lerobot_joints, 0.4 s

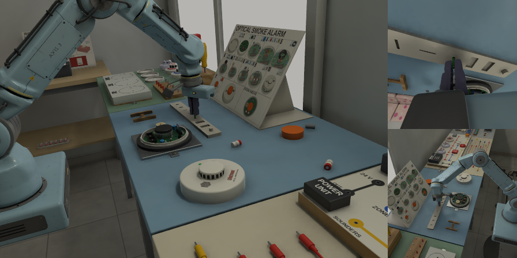R joints 2 42 22 92 -34 58 -21, 606 115 37, 0 0 -100, 53 -85 0, 4. Torso joints 440. Base. Camera 302 -836 384, 28 88 -38, 94 -33 -9
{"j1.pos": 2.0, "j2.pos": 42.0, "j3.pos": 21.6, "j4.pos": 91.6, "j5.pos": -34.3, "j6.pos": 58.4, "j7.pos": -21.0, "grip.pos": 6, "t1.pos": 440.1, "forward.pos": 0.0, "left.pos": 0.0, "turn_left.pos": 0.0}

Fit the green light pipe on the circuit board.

{"j1.pos": 6.0, "j2.pos": 34.1, "j3.pos": 20.0, "j4.pos": 98.2, "j5.pos": -30.0, "j6.pos": 58.7, "j7.pos": -15.7, "grip.pos": 2, "t1.pos": 440.1, "forward.pos": 0.0, "left.pos": -0.1, "turn_left.pos": 0.0}
